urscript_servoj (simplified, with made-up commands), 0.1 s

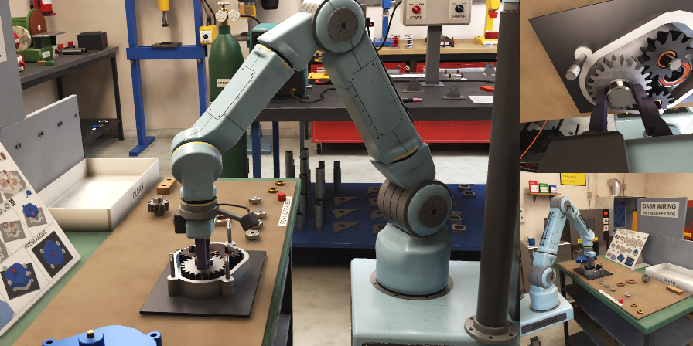R joints -30 23 -3 114 -11 50 10, 452 206 77, 1 0 -100, 6 -100 0, 34. Torso joints 468. Base. Camera 203 1221 563, 13 -95 -30, -99 -13 -3
servoj([-0.5225, 0.3940, -0.0488, 1.9965, -0.1997, 0.8651, 0.1703])
rq_move(135)
set_torso([0.468])
set_base([0.000, 0.000, 0.0000])

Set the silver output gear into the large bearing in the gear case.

servoj([-0.5238, 0.3955, -0.0488, 1.9989, -0.1998, 0.8623, 0.1730])
rq_move(82)
